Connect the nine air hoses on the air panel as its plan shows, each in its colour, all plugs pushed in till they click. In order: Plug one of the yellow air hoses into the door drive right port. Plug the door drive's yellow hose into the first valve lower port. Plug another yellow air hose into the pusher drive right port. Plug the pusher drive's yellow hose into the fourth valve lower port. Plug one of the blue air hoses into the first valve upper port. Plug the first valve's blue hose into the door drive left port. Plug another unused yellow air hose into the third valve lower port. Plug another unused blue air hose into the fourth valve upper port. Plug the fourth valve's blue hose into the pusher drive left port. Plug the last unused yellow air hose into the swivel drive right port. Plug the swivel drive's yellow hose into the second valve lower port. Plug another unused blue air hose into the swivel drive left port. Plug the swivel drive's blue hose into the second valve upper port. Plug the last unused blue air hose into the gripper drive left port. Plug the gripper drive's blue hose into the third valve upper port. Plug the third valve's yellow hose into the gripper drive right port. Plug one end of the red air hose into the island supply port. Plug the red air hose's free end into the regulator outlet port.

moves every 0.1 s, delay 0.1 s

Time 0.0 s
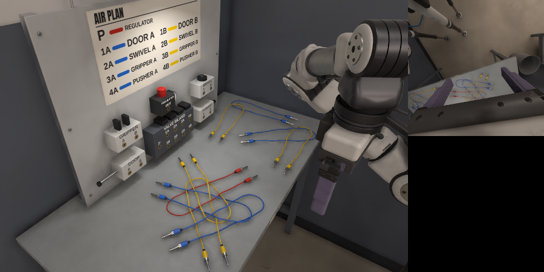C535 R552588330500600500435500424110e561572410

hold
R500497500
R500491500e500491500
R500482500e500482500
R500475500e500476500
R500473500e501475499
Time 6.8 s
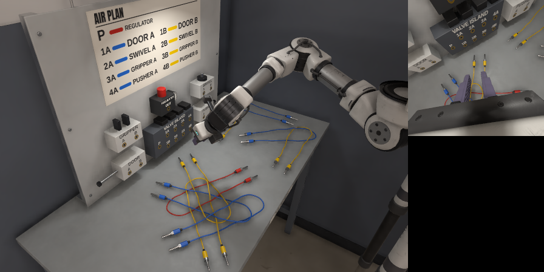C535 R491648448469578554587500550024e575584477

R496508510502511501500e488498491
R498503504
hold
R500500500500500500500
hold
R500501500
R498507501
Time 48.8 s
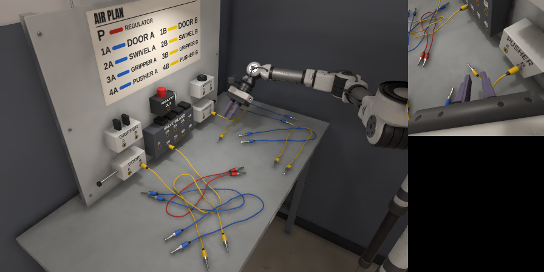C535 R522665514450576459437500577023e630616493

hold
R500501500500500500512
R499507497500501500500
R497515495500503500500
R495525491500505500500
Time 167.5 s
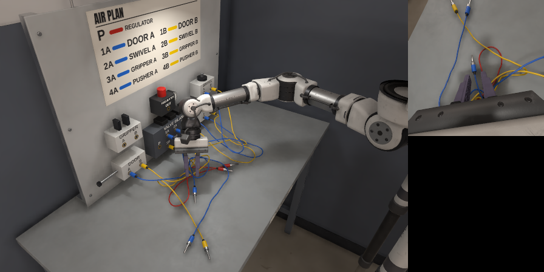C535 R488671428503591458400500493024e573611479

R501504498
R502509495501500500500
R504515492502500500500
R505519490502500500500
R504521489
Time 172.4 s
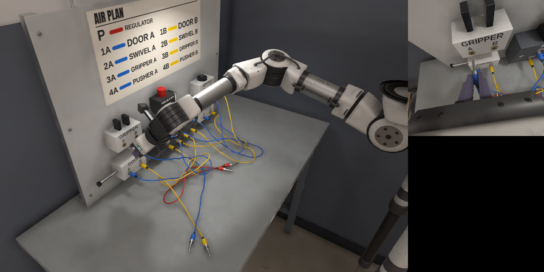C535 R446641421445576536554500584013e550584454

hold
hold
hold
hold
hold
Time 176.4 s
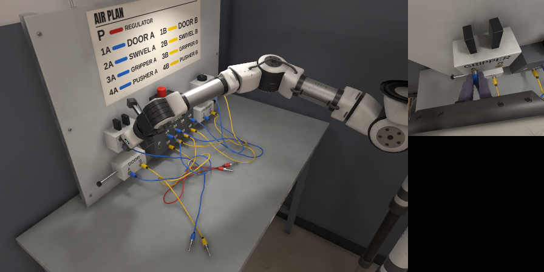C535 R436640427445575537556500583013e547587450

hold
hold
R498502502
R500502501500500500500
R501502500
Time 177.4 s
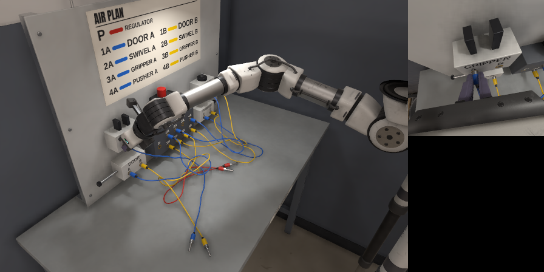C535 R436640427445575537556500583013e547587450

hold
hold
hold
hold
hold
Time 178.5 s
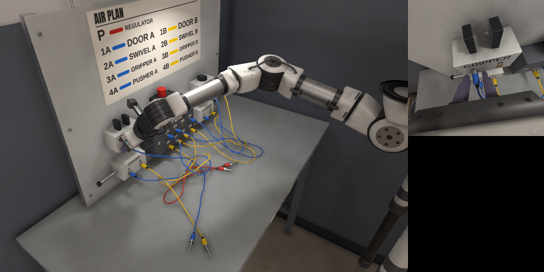C535 R436640428445575537556500583028e547587450

R504494498
R507490494500498500500
R513485489500493501500
R520483483500486500500
R527485476500479500500
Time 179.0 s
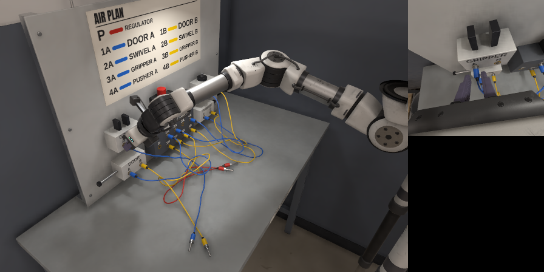C535 R442635423441575532547500588024e552582455

R532492471500474500500
R535501467499470500500
R536510466499467499500
R536517466499466499500e525507526
R536521467500466499500e522511523
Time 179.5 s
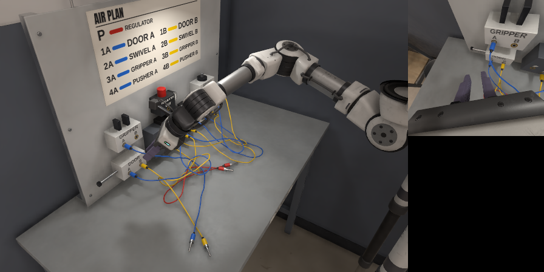C535 R460636407434575498496500600024e565582469

R537523467500466499500
R537525468500466499500
R536527469499466499500
R534530470499466499500
R532533473500466500500
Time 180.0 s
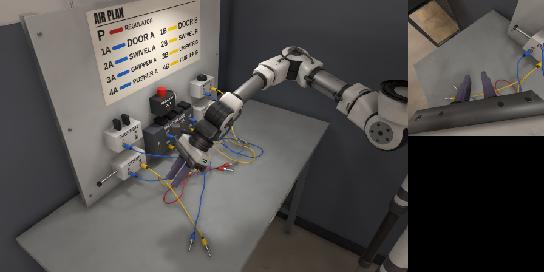C535 R478649391448576462441500580024e572592478

R527537479500466500500
R522541483500466499500
R517542488500468499500
R512539491500471500500
R508532495500477500500
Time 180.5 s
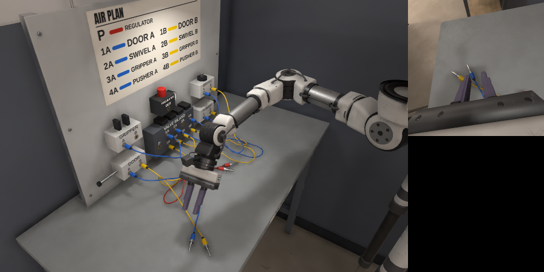C535 R489671383480577439405500532024e571613477

R506523497500484500500
R503513498500491500500
R501505499500496500500
hold
hold
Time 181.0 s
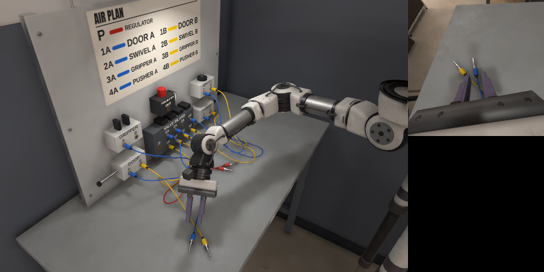C535 R491676382487577437402500520024e569620475

R500506497500499500497
R500513492
R500519487500499500500
R499522485500499501500
R498519488500499501500
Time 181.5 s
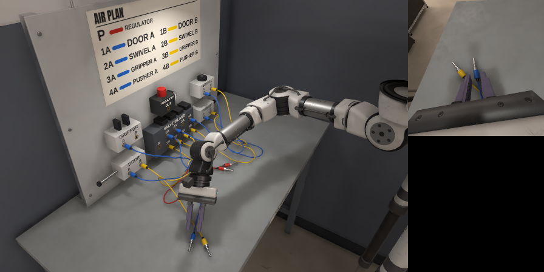C535 R490683378488576437402500519021e567623472

R499512491500499500500
R499505497
R500502499
hold
R500502500500500500479
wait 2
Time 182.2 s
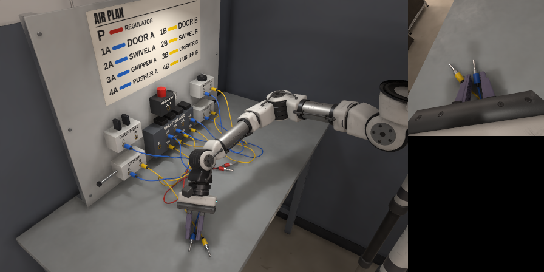C535 R490686376488576436402500518021e566625471

hold
hold
hold
hold
hold
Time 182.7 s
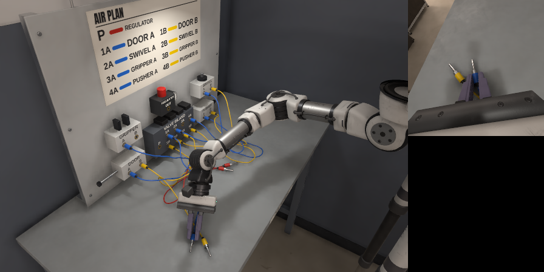C535 R490686376489576436402500517013e566625471

hold
hold
hold
hold
R500497500501501500500
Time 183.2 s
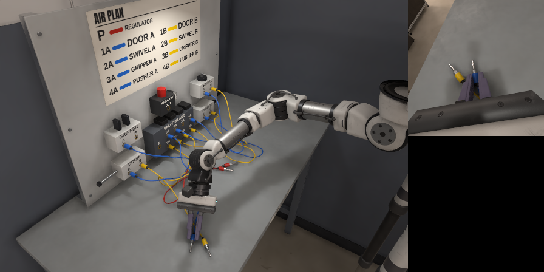C535 R490686376489576436402500517013e566625471

R500489502501503500500
R499476505500507500500
R499464508499511500500
R498454513499517500500
R498450518499523500500
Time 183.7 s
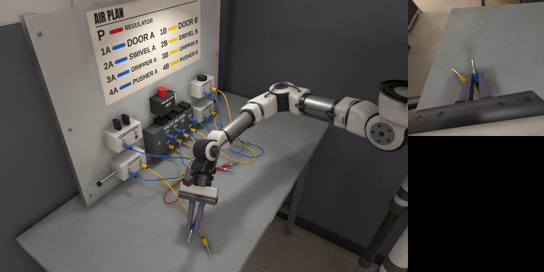C535 R490672379478576439406500533013e569615476

R498453527499526500500
R498458535499527501500
R498466545499527501500
R499472552499527500500
R499477557499527500500e538476514
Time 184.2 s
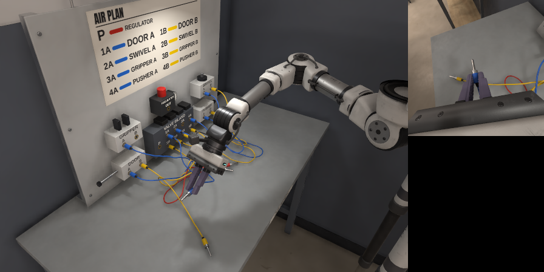C535 R489652399451575455431500573013e584593485

R500480558499527501500
R500483559500527501500
R501487560500528500500
R501493561500528500500
R501500562500527501500
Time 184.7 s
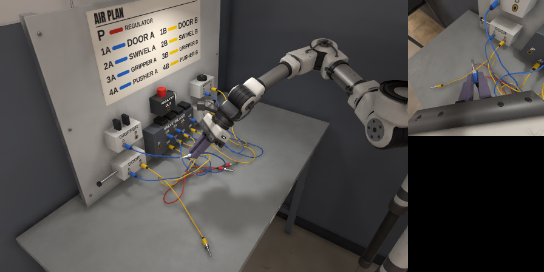C535 R489644433434574485478500598013e602585490

R502506563500527501500
R503510563500528501500
R503512563500528501500
R503514562501527501500
R502518558501527501500e503513503
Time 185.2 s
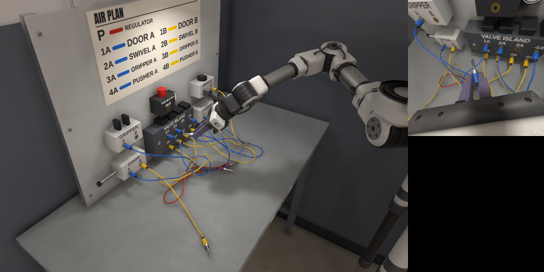C535 R490650465433572518526500596013e610591492

R501521553501525501500e495515501
R498523544500521500500e492517501
R494522534500515500500e489516500
R493517521501509500500
R493509511501504500500
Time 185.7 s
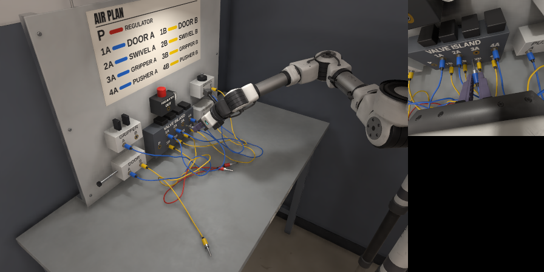C535 R488660483441572537553500585013e607598493

R496504504
hold
hold
hold
hold
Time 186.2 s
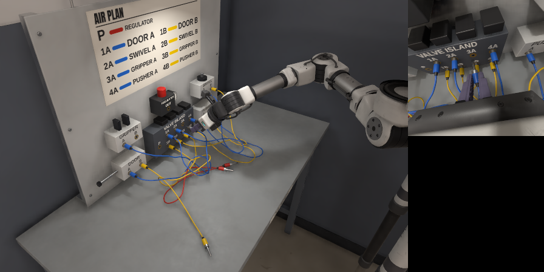C535 R487660484441572537553500585013e606599492

R497499502499502499500
R495498505498503498500
R492498506
R491499506500501499500
R489500507
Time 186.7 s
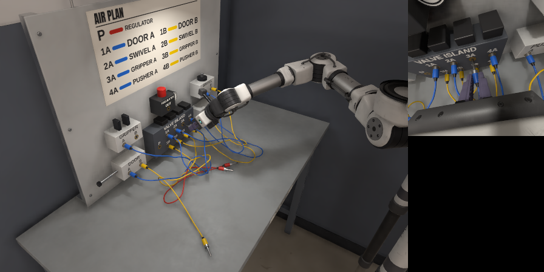C535 R484659486444573538556500583013e602598492

R487500508
R487500508
R486500510
R487500509
R488501509501500502500
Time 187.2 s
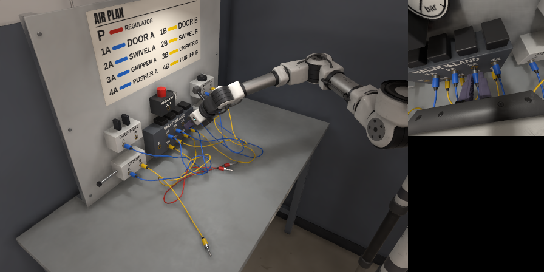C535 R479659489444574538556500583012e598599491

R492501506
hold
hold
R498501502501500501500
R501502500500500500500
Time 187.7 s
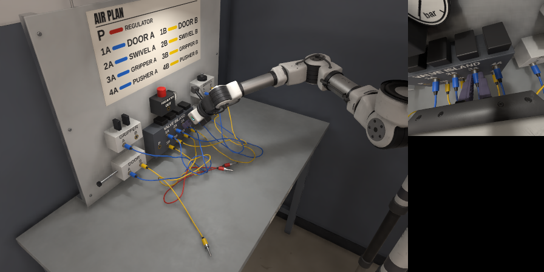C535 R479659489444574538556500583012e598599491

R502502500
hold
hold
R500500500500500500500
hold
hold
hold
R500500500500500500514
R500500500500500500510
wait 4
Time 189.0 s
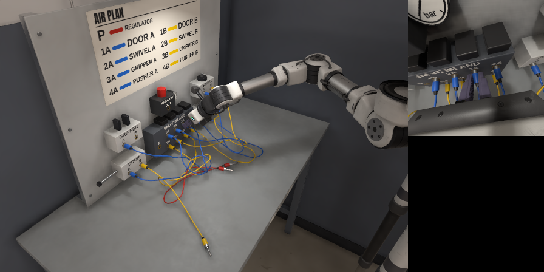C535 R479659490444574537556500583012e598599491

hold
hold
R501499499
R504496497
R507492493500498500500
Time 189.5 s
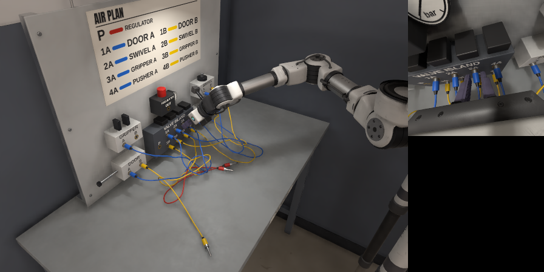C535 R479659489444574537556500583022e599599491

R508487486500494499500
R507483477500488499503
R506481465499481499500
R505481455499475499500
R504484449499471498500
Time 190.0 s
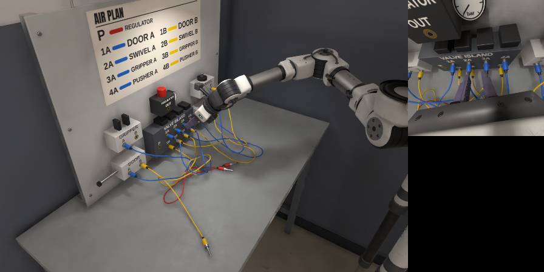C535 R483650475437575522533500595025e605593492

R503486445500469498500
R503488444500467498500
R503488443500467498500
R504488444500467497500
R505490443500467497500
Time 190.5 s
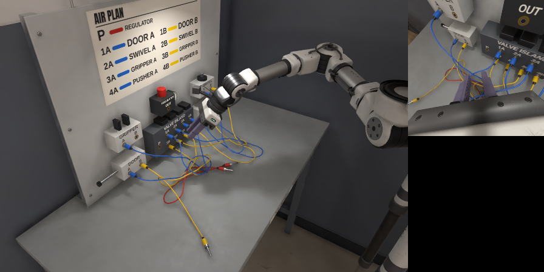C535 R485644446439578486477499597025e604590491

R506494444500467498500
R506500445500467498500
R506507447501467498500
R506512447501467498500
R507517448501467498500
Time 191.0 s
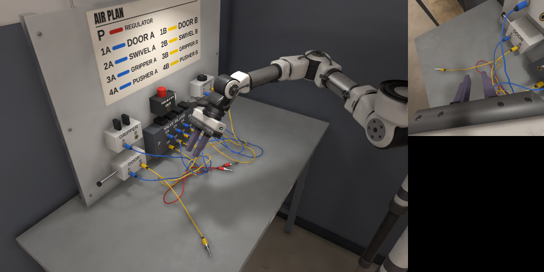C535 R489646415462581454423500564025e592598488

R508519449502468499500
R508521451502468499500
R508523452502467499500
R507526454502467499500
R507529458502468500500
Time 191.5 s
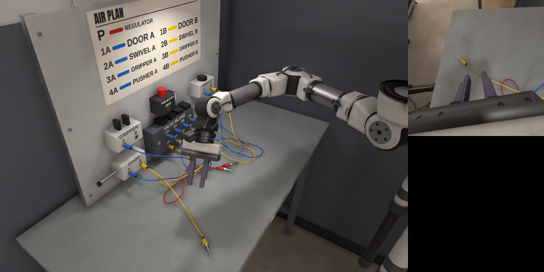C535 R493658390494583444401500510025e572609478

R507533464502468500500
R507535471502470500500
R505535478502473501500
R504530485501478501500
R503522491501485500500
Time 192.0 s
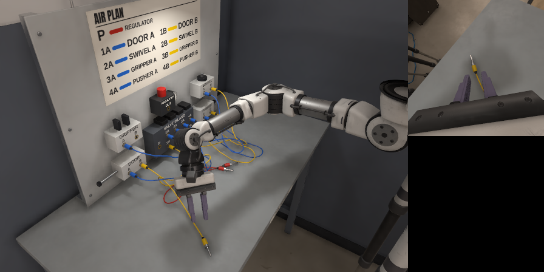C535 R496673378518584449406500466025e557618464

R501513496501492500500
R500506498501496501500
hold
R501499500500500500500
R500499500
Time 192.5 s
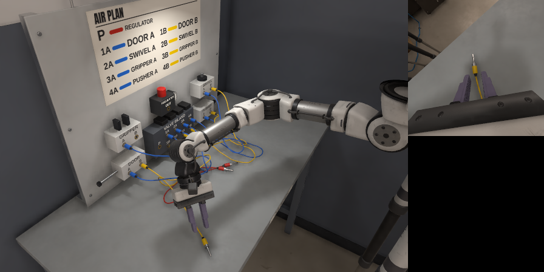C535 R496676377522585452409500459025e555619462

R501502499500501500496
R503508496500502500500
R506514493500502500500
R508520489500503500500
R508521488
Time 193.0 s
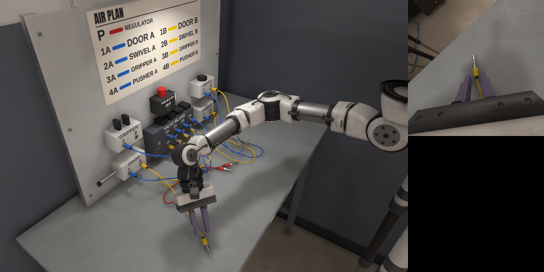C535 R498682375521585451408500461021e556622462

R505517490
R502510494
hold
R501502499
R501502499500500500479
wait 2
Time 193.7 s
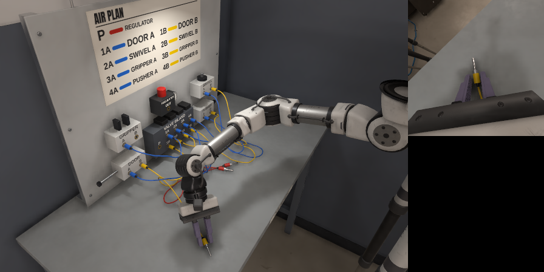C535 R500686372520585451407500462021e555624461

hold
hold
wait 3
R500497500500501500500
R499492500500503500500
R498483502500507500500
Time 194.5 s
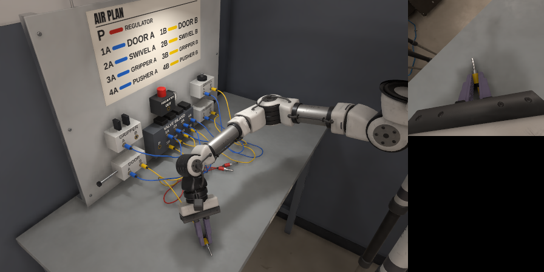C535 R500685372519585451407500464013e556624461

R496475505500513500500
R493468508499520500500
R490465510499526500500
R486465513499530500500
R484467516499531500500
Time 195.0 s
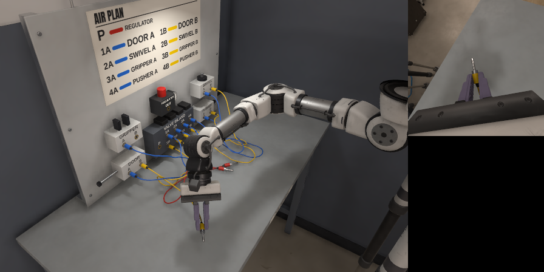C535 R496669376499585447400500501013e562614470

R482469519499532500500
R481471522499533500500
R480473525499533500500
R479475526499532500500
R478476528500532500500
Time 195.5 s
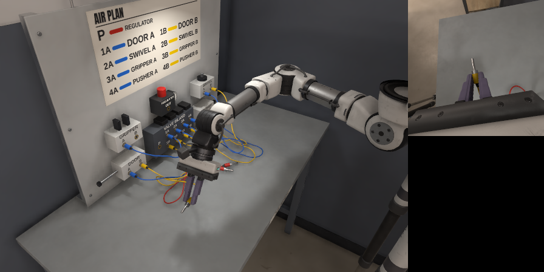C535 R484653389467584456420500560013e570600477

R478477529500533500500
R477478530500533501500
R477480531500533501500
R477481532500533501500
R478482532500533501500
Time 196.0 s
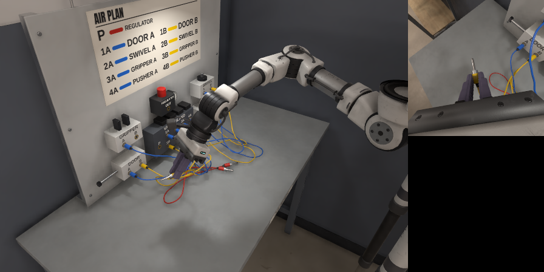C535 R474643403448583479461500592013e572585476

R479482533500533501500
R479483533500533501500
R479486533500533500500
R480490532500532500500
R482497530500531501500
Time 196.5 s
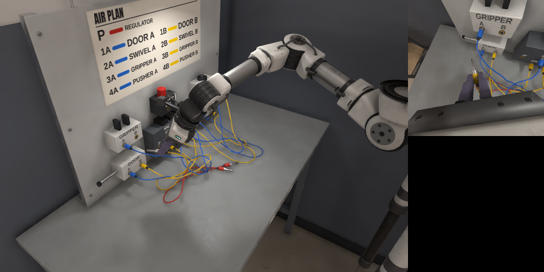C535 R463635420444582510518500598013e567576469

R483504528501529501500
R484510523501523501500
R486513518501516500500
R489511512500509500500
R492507507500505500500
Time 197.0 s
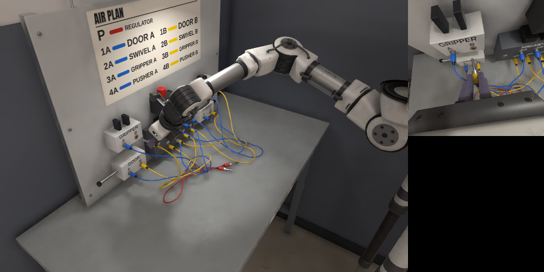C535 R455639431451582530552500585013e559578463

R496504503
hold
R500500500
hold
hold
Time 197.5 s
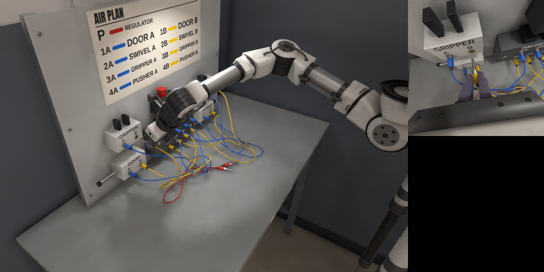C535 R454640432451582531554500584013e558579462

R495498504499501499500
R491497507498503498500
R489498508
R490499507500501499500
R489500508
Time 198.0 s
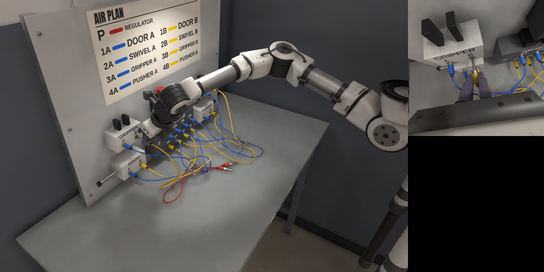C535 R450639435454583531556500583013e556580460

R488500508
R488500509
R487500509
R488500509
R488500508
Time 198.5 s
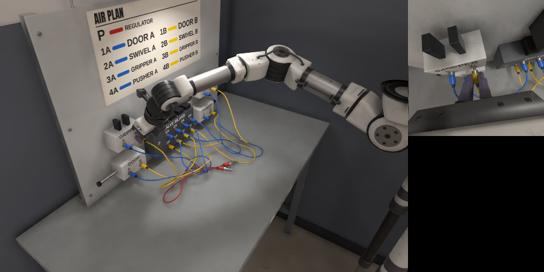C535 R445639438455584531556500583013e554582458

R492500506
hold
hold
hold
R498501502501500501500
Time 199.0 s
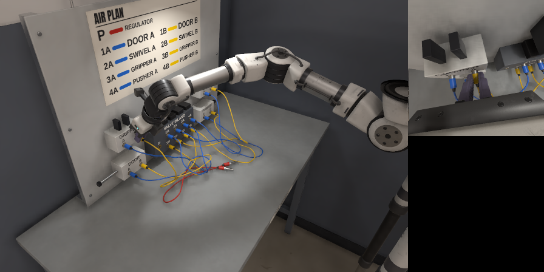C535 R444639438455584531556499583013e553583457

R501502500500500500500
R502502500
R502502500500500500500
hold
hold
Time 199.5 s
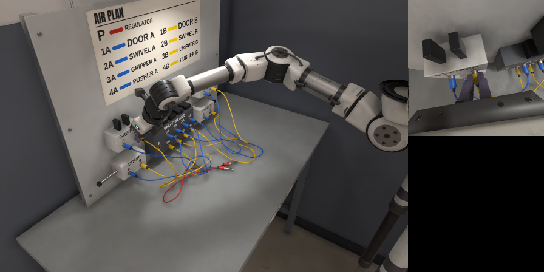C535 R444639438455584531556500583013e554582458

hold
hold
hold
hold
hold
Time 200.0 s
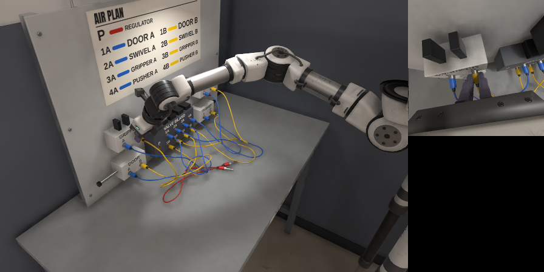C535 R444639438455584531556500583013e554582458

hold
hold
hold
hold
hold
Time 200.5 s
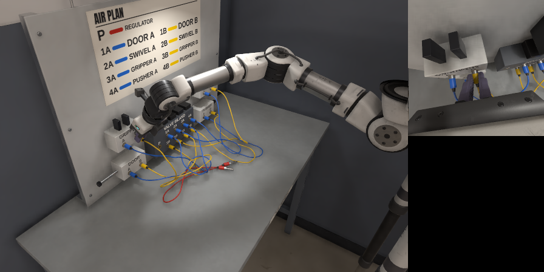C535 R444639438455584531556500583013e554582458

hold
hold
hold
hold
hold
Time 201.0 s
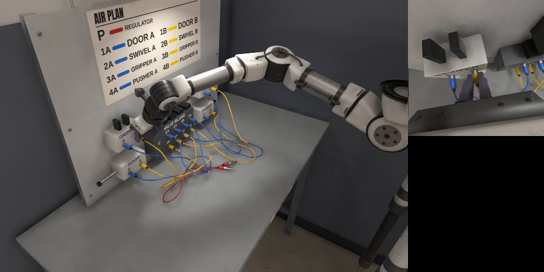C535 R444639438455584531556500583013e554582458

hold
hold
hold
hold
hold
